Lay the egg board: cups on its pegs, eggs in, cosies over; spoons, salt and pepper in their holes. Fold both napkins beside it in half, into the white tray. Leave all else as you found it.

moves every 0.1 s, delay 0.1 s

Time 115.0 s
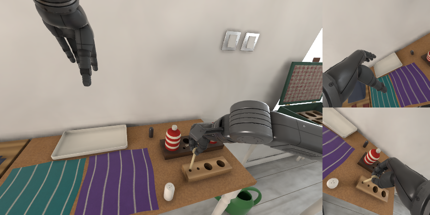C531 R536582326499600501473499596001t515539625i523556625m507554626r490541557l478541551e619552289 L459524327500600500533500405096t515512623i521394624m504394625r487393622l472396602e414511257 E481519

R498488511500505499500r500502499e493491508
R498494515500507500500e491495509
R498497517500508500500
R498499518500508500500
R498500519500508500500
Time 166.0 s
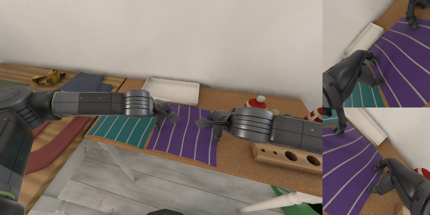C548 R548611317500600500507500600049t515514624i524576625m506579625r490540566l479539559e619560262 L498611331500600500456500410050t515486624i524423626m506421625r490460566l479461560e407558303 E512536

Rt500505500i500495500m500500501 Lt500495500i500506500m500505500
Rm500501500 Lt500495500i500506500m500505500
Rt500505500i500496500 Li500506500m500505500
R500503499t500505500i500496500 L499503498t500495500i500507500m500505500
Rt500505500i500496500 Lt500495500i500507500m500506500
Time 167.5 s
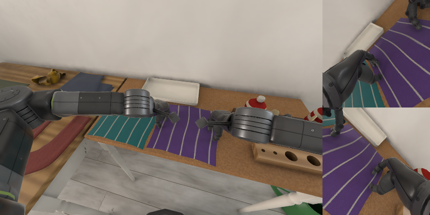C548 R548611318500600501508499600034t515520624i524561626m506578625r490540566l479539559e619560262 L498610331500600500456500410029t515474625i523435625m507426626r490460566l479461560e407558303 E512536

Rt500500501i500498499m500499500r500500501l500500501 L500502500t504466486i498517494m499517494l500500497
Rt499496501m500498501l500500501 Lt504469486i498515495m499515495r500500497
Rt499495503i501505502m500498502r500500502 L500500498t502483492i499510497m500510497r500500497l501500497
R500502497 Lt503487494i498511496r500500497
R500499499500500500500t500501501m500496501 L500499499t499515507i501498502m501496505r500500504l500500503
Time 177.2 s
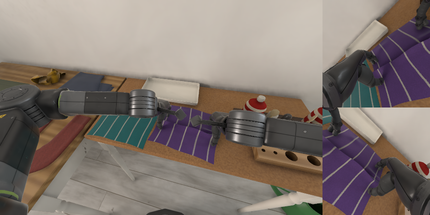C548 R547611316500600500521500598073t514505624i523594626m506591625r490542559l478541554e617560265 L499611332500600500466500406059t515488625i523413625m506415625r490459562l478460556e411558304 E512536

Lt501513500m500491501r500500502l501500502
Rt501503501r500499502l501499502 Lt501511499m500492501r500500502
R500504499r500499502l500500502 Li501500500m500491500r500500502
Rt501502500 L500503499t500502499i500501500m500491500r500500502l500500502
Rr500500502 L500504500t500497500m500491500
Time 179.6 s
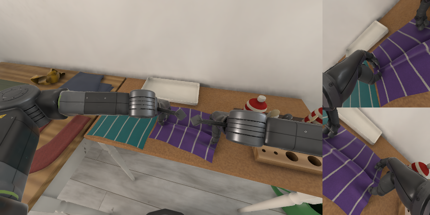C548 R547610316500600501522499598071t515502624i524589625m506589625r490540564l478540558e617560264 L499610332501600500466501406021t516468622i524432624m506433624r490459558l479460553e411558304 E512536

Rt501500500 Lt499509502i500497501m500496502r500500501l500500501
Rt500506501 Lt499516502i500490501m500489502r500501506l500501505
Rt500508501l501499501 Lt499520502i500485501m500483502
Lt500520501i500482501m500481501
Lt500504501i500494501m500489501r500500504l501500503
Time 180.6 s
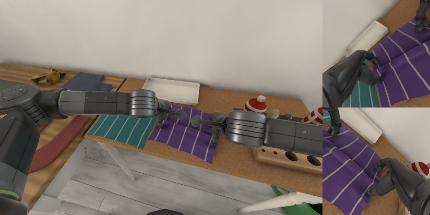C548 R547611316499600501522499598070t515504624i524589625m506590625r490540566l479539560e617560265 L499610332501600500466501406046t515483625i524421626m506422626r490460566l479461559e411559304 E512536

Rt500503500 Li500507499m500505499
R500503499m500499500 L500503500i500507500m500506500
Rm500499501
Li500505500m500505500
R500502499t500504501 Li500507500m500506500
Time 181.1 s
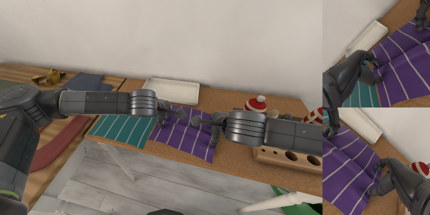C548 R547611316499600501522499598070t515504624i524589625m506589625r490540566l479539560e617560265 L499610333501600500466500406039t515484625i524431626m506430626r490460566l479461559e411559305 E512536

Rm501499501 Li500507499
Rt500505501 Li500508499m500505500
Li500502499m500505500
Lm500506500
Rt500505500 L499502499
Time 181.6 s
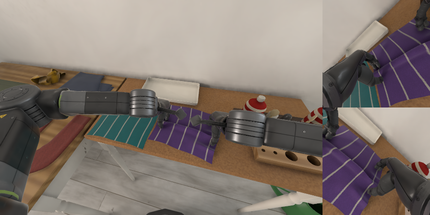C548 R547611316500600501522499598070t515504625i524589625m506589626r490540566l479539560e617560265 L499610332501600500466501406032t514483625i524438625m506436626r490460566l479461559e411559305 E512536

R500502499 Lt501488498i499505499m500504498r500500499
Rt500506500 L499503498t502477495i498511497m499509495r500500497l500500498
Rm500499500 Lt503468491i498516496m499513494
Lt503472491i498512496r500500497l500500497
Li499509497m500507497r500500497
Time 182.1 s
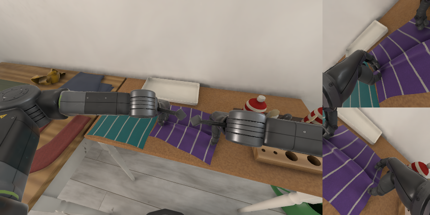C548 R547611316500600501522499598069t515505625i524589625m506589625r490540566l479539560e617560265 L499611332501600500466500406000t516462621i522447623m506446622r490460564l479461557e411559304 E512536

L500501499t502485495i499509497m500508497l501499498
L500502498i499510497m500509497r500500497l501499498
Rm500498500 Lt501484494m499510497r500500497l500499498
L500503498t501482493i497512496m499511496l500500498
R500503499 Lt501481493i497512496m499512495r500499497l500500498
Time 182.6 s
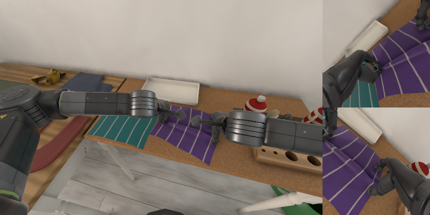C548 R547611316500600501522499598069t515505625i524589625m506589625r490540566l479539560e617560265 L499611332501600501466501406000t517462621i524448624m506448623r491460559l479459554e411559304 E512536

Lt502480492i497513495l500499498
Lt502479491i497513495m498512494
Lt501478491i497514495m497512494r499499499l500499499
hold
Ri500495500m500496500 Lt501476491m498513494r499499499
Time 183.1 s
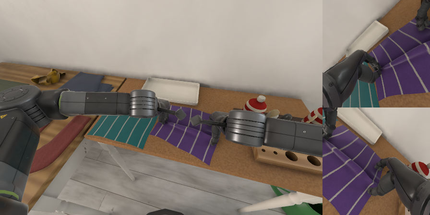C548 R547611316500600501522499598069t515505624i524589625m506589625r490540566l479539560e617560265 L499611333501600501466501406000t517464623i525451625m507449624r490458557l478458552e411559304 E512536

Ri500494500m500495500 L500503497t501475490r500499499l500500499
R500502499i500494500 Li493511495
Ri500494500m500495500 Li493512495m501511494
Ri500494500m500495500 Lr500499500
Ri500495500m500495500 L498503499t501476490i494514494
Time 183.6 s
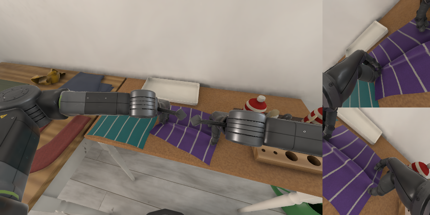C548 R547611316499600501522499598063t515505624i524581625m506587625r490540566l479539560e617560265 L500611332501600501466501406000t518462623i526451625m505454623r490457556l478458551e411559304 E512536

Rt501500500i500495500m500495500 Lt500474489m499511494
Ri500495500m500495500
R500503499i500495500 L499502499
Rt500501500i500496500m500495500 Li492514494m499511494
Ri500496500m500495500
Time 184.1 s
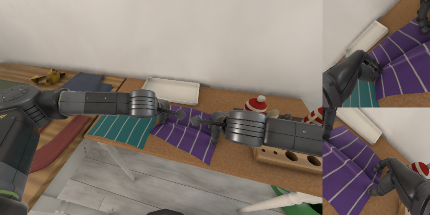C548 R547611316500600501522499598060t515504624i524573625m506584625r490540566l479539560e617560265 L499611332501600500466501406000t518462623i527451625m505455624r490457556l478458551e411559304 E512536

Ri500496500 L499503499i492515493
Ri500496500m500499500 Lt501473488
Ri500496500 Lm498511493
Ri500496500
Ri500496500
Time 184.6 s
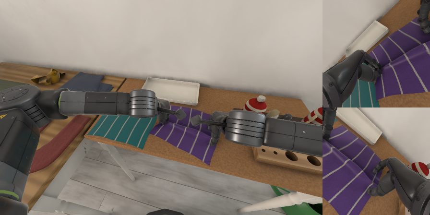C548 R547611316500600501522499598056t515504624i524567625m506585625r490540566l479539560e617560265 L499611332501600501466501406000t519462624i528451625m506455624r490457556l478458551e411559304 E512536

Ri500496500m500499500
Ri500496500
Ri500495500 L500502498
hold
R500503498t500503500i499499500
Rt501515500i499494498m500494499r500500499l500500498 L500503498
Rt502526498i498489496m500489498r500500497l500500497
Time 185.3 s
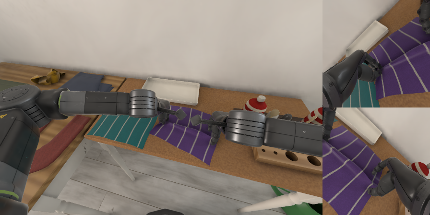C548 R547611316499600502522499598053t515504624i524562626m506584625r490540566l479539560e617560265 L499611332501600500466501406000t519462624i528451625m506455624r490457556l478458551e411559304 E512536

Rt502533495i498484494m500486497l501500497
R501502500t503532495i498488496m500488498r500500497l501500497 L500502499
Rt502526494i498489498m500489498r500500497 L500503499
Rt501515496i498491499m500490499l500500498
R500501499t501514496i498489498m500491499r500500497l500500498
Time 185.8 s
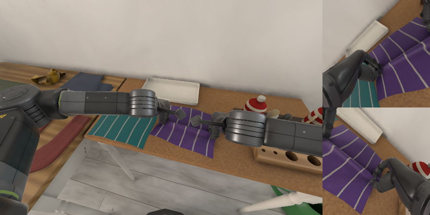C548 R547611316499600501522500598007t516534621i522547622m506565622r490540561l479539556e617560265 L499611332501600500466501406000t519462624i528451625m506455624r490457556l478458551e411559304 E512536

Rt502516495i497487496m500493499l500501498
R500503499t502518494i497487495m500493499r500501497l500501498
R500503499t502520493m500494499l500501498
Rt502521492m499494499
Rr499501498l500501499
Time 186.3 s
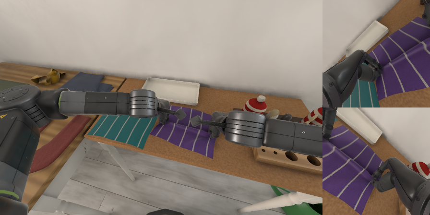C548 R547611316499600501522499598001t515534622i522546624m506555621r490541558l479540552e617561265 L499611332501600501466501406000t519462624i528451625m506455624r490457556l478458551e411559304 E512536

Rt503522492m500495499l500501499
L500502498
Rr500502499l500501499
hold
Rt503522491
Rm499495498
hold
R501501499 L500501499
R501498499 L500498499
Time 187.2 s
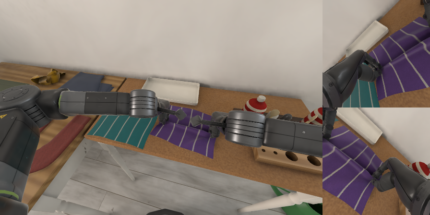C548 R547611316499600501522499598000t515535622i522546624m506553621r490543556l478542551e617561265 L499611332501600501466501406000t519462624i528450625m506455624r490457556l478458551e411559304 E512536

R501494499 L500494499
R501490499 L500489498
R500485500 L500484498
R500481500 L500481499
R500478501t503523491 L500479499
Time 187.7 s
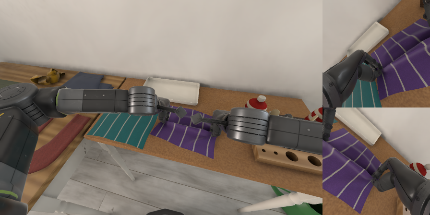C548 R547607316500600501522499598000t515535623i522546624m506553621r490543556l478542551e617558264 L499606331501600500466501406000t519462624i528451625m506455624r490457556l478458551e411556304 E512536

R500478501 L500478500
R500477501 L500478499
R500476501 L500477500
R500476501e498485502 L500476499
R500477501 L500476499
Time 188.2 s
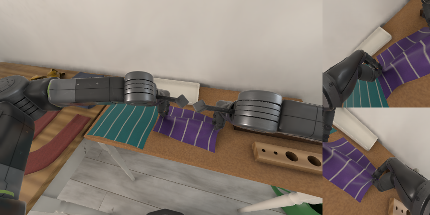C548 R547596317500600501522499598000t515535623i522546624m506553622r490543556l478542551e617552265 L499595332501600500466501406000t519462624i528450625m506456624r490457556l478458551e411550304 E512536

R500477501 L499477499
R500476501499500499500 L500476500
R500477501 L500477500
R500476501 L500477499
R500477501 L500478499
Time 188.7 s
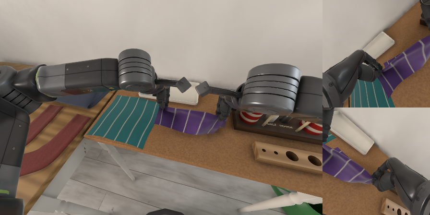C548 R547584317500600500522500598000t515535623i522546624m506553621r490543556l478542551e615546266 L499584332501600500466501406000t519462624i528450625m506456624r490457556l478458551e411545304 E512536

R500478501 L500478499
R500481500 L500481499
R501484500 L499484499
R500487500 L499487499
R500491500 L500490499
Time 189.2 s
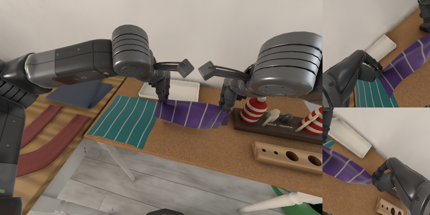C548 R547575318500600500522500598000t515535623i522546624m506553622r490543556l478542551e614542266 L499575332501600500466500406000t519462624i528450625m506456624r490457556l478458551e412540304 E512536

R500494500 L500494499
L500497500
hold
L500499499
hold
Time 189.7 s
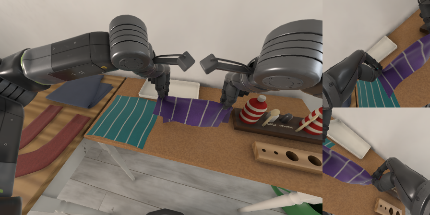C548 R547573318501600500522500598000t515535623i522546624m506553622r490543556l478542551e614541266 L499573332501600500466501406000t519462624i528450625m506456624r490457556l478458551e412540304 E512536

hold
hold
hold
hold
hold
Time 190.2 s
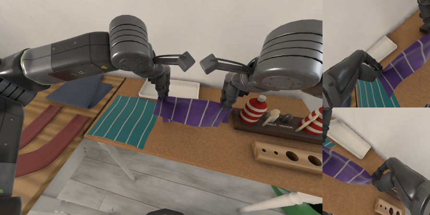C548 R547573318501600500522500598000t515535623i522546624m506553622r490543556l478542551e614541266 L499573332501600500466501406000t519462624i528450625m506456624r490457556l478458551e412540304 E512536

hold
hold
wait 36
R498498501501500500500 L498498501501500500500
R495498503502500501500e497497502 L496497502502500500500
R493498505503500501500 L493496504503500500500
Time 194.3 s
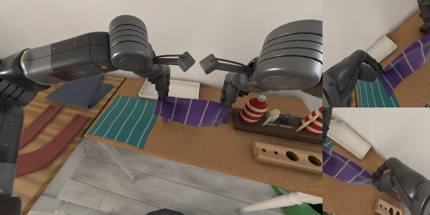C548 R547573319500600501522499598000t515535623i522546624m506553622r490543556l478542551e614541266 L499572332501600501466501406000t519462624i528450626m506456624r490457556l478458551e412540303 E512536

R491498507504500501500 L490495506504499501500
R489499509505499501500 L488495509505499501500
R486499511506499501500 L487494510506499501500
R485498513507499501500 L485493512507499501500
R484498514507499501500 L484493512507499501500
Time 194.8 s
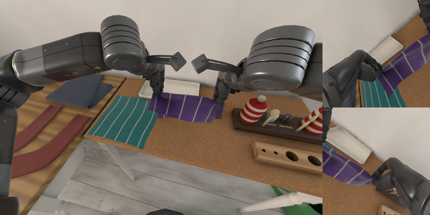C548 R541573324498600509521492597000t515535623i522546624m506553622r490543556l478542551e610541270 L493571337499600509467508406000t519462624i528450626m506456624r490457556l478458551e407540301 E512536

R484499514508499501500 L483494514508499502500
R484500514508499501500 L484495514508499502500
R484501515508500501500 L484496514508500501500
R485501515508501500500 L485498514508500499500
R485501515509501499500 L484499514508500499500
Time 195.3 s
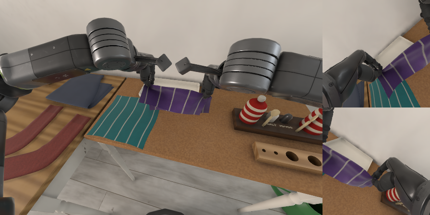C548 R533573332497598521520480596000t515535623i522546624m506553622r490543556l478542551e604543275 L485568345497597522468520407000t519462624i528450626m506456624r490457556l478458551e401541297 E512536

R485502515509501499500e486501510 L485500514508501499500
R486503514508500500500 L487500514508501499500
R488502513507500500500 L488500513508501499500
R490502511506501500500 L490500511506501500500
R492502509506501500500 L492500509505501500500
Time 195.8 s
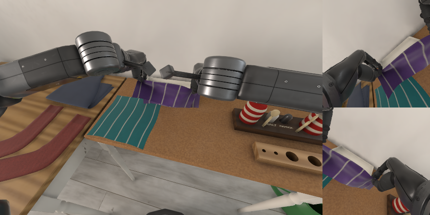C548 R526574340498594534521467592000t514535623i522546624m506553622r490543556l478542551e598544280 L478569353499594535467533411000t519462624i528450626m506456624r490457556l478458551e395545293 E512536

R494501506 L494499507504500500500
R496500504503500500500 L496499504503500500500
R498499502 L498499501502500500500
hold
L501499499m498510494
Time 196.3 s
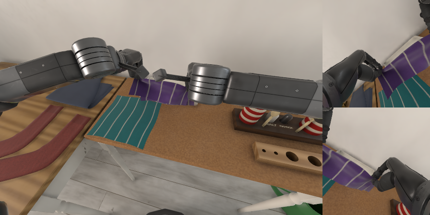C548 R524575344498592539521462590000t514535623i522546624m506553622r490543556l478542551e596545281 L475569356499592539467537413000t519462624i528450626m506456623r490457556l478458551e393546292 E512536

hold
hold
hold
hold
hold
hold
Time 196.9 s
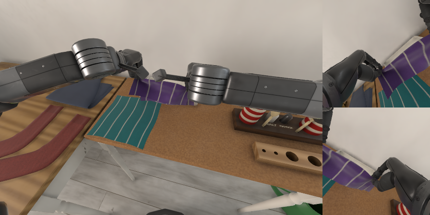C548 R524575344498592539521462590000t514535623i522546624m506553622r490543556l478542551e596546281 L476569356499592539467537413000t519462624i528450626m506458623r490457556l478458551e393546292 E512536

hold
hold
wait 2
R502499498
L502498499
hold
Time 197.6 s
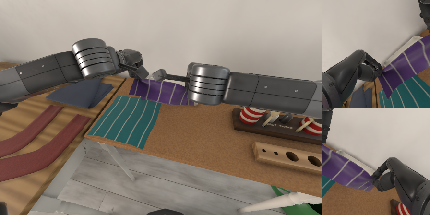C548 R524575343498592539521462590000t514535623i522546624m506553622r490543556l478542551e596546281 L476569356499592539467537413000t519462624i528450626m506458623r490457556l478458551e393546292 E512536

hold
hold
hold
hold
hold
hold
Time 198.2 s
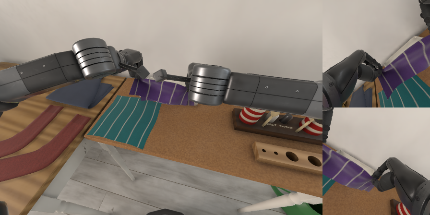C548 R524575343498592539521462590000t514535623i522546624m506553622r490543556l478542551e596546281 L476569356499592539467537413000t519461624i528450626m506458623r490457556l478458551e393546292 E512536

hold
hold
hold
hold
hold
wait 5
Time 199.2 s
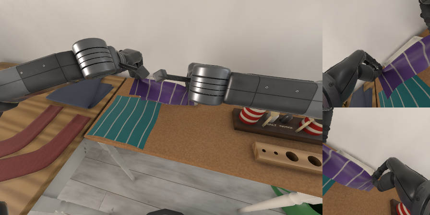C548 R524575343498592539521462590000t514535623i522546624m506553622r490543556l478542551e596546281 L476569356499592539467537413000t519461624i528450626m506458623r490457556l478458551e393546292 E512536

hold
hold
hold
hold
hold
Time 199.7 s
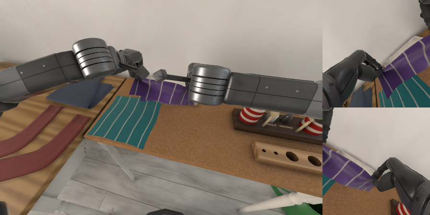C548 R524575343498592539521462590000t514535623i522546624m506553622r490543556l478542551e596546281 L476569356499592539467537413000t519461624i528450626m506458623r490457556l478458551e393546292 E512536

hold
hold
hold
hold
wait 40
R501499501 L501499500
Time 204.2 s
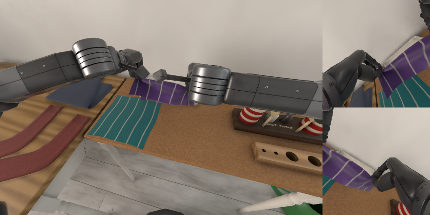C548 R524575343498592539521462590000t514535623i522546624m506553622r490543556l478542551e596546281 L476569356499592539467537413000t519461624i528450626m505459622r490457556l478458551e393546292 E512536

R502499503 L501499503
R502499505 L502499506e503496502
R502500507501500501500 L503498508500500501500
R503500510 L503498510
R503501512501500501500 L504498511501500501500
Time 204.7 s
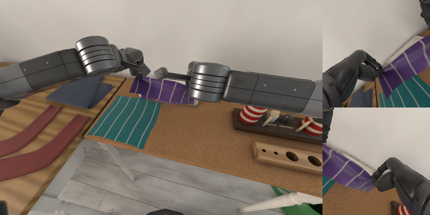C548 R525576347498592539521462590000t514535623i522546624m506553622r490543556l478542551e596546281 L477569359498592539466537413000t519461624i528450626m505459622r490457556l478458551e395545293 E512536

R504501513500500502500e499500500 L504499514501500501500
R503501514 L505499515501500502500
R504501514501500501500 L505500515
R504504514 L504502514502500501500
R504505513502500501500 L504504514
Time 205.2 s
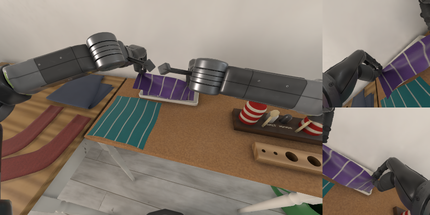C548 R526577355496592540522462590000t514535623i522546624m506553622r490543556l478542551e596548281 L478570368496591541466537414000t519461624i528450626m505459622r490457556l478458551e399545296 E512536

R504505512 L504507513502500500500
R504508510502501500500 L504510510
R503510509 L503512507502500499500
R502512507502500500500 L503513506
R503512506502500500500 L502513507502501499500
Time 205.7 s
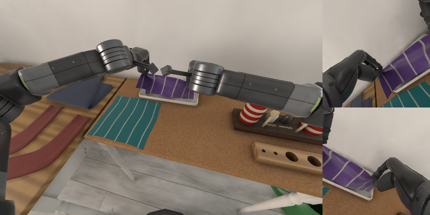C548 R527582360496591542523460589000t514535623i522546624m506553622r490543556l478542551e595551282 L480576373497590543466539415000t519461624i528450626m505459622r490457556l478458551e401549298 E512536

R503513506502501499500 L503511510
R504510509502502499500e495504503 L504509512502502499500
R503507510502502499500 L504506512
R504505511502502499500 L503505511501502499500
R503503509 L503503510501502499500
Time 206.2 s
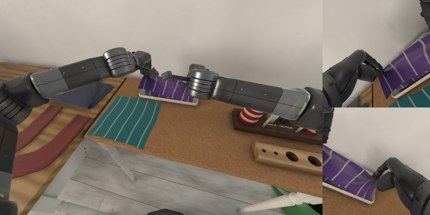C548 R529587365499589545524457587000t514535623i522546624m506553622r490543556l478542551e593554283 L481580379499589545464542416000t519461624i528450626m505459622r490457556l478458551e402551299 E512536

R503503507501501499500 L503503508
R502501505501501499500 L503501506501501499500
R502501504 L502500504
L501499502501500500500
R501499500
